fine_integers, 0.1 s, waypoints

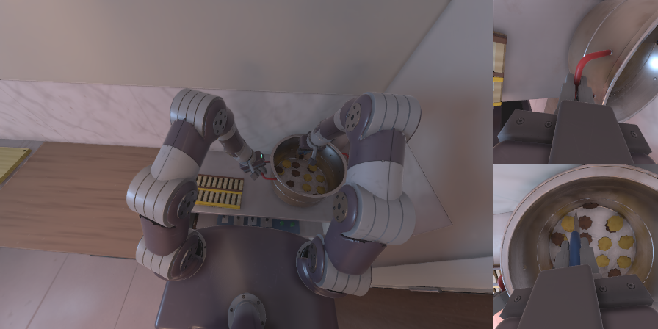R 525 -207 981, 34 9 -94, 6 -100 -7, 18. L 422 -30 947, 11 -49 -87, 17 -85 50, 9. Base. Camera 14 6 1616, 55 5 -84, 9 -100 0
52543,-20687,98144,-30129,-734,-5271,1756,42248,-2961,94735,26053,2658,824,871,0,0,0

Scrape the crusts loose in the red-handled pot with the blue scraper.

53256,-21852,97222,-30396,-8486,-5890,0,42200,-3013,94754,26121,2687,784,0,62,76,-2
